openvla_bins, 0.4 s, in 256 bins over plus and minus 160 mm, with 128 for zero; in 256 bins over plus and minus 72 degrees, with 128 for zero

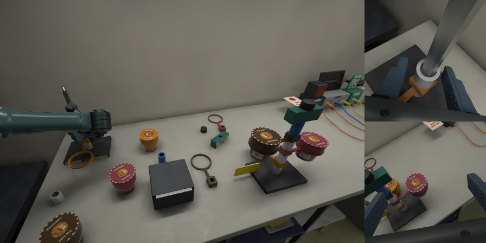R 449 -30 290, 14 2 99, 99 9 -14, 110. L -383 48 642, -67 22 71, 56 -47 68, 47. Base. Head 14 34. Camera 1341, 0 -82 -57

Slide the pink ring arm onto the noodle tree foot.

128 128 128 128 128 128 255 133 128 124 128 128 128 126 128 128 128 128 128
